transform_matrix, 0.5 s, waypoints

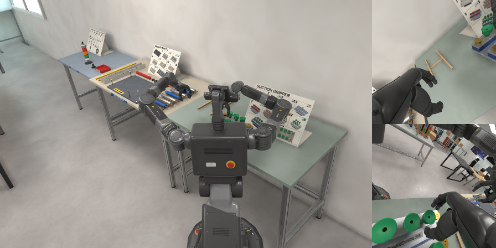R 444 -3 998, -1 1 -100, -14 99 1, 55, tips 15 12 125, 23 81 125, 6 82 125, -10 41 64, -22 40 57. L 622 260 1040, 0 -1 -100, -70 71 -1, 47, tips 15 -16 124, 24 -77 125, 6 -77 125, -10 -41 66, -22 -40 59. Base. Camera -1227 -76 2066, 82 16 -55, 12 -99 -11
right matrix: -0.989 -0.144 -0.006 0.444 -0.145 0.989 0.013 -0.003 0.004 0.014 -1.000 0.998; gripper: 0.055; thumb: 0.015 0.012 0.125; index: 0.023 0.081 0.125; middle: 0.006 0.082 0.125; ring: -0.010 0.041 0.064; little: -0.022 0.040 0.057
left matrix: -0.712 -0.702 0.000 0.622 -0.702 0.712 -0.011 0.260 0.008 -0.008 -1.000 1.040; gripper: 0.047; thumb: 0.015 -0.016 0.124; index: 0.024 -0.077 0.125; middle: 0.006 -0.077 0.125; ring: -0.010 -0.041 0.066; little: -0.022 -0.040 0.059
base: 0.000 0.000 0.000

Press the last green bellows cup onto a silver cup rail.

right matrix: -1.000 0.024 -0.011 0.420 0.024 1.000 0.011 -0.123 0.011 0.011 -1.000 1.031; gripper: 0.054; thumb: 0.015 0.013 0.124; index: 0.024 0.082 0.126; ring: -0.010 0.040 0.066; little: -0.022 0.040 0.059
left thumb: 0.016 -0.016 0.124; index: 0.024 -0.078 0.125; little: -0.022 -0.040 0.060
base: 0.000 0.000 0.001
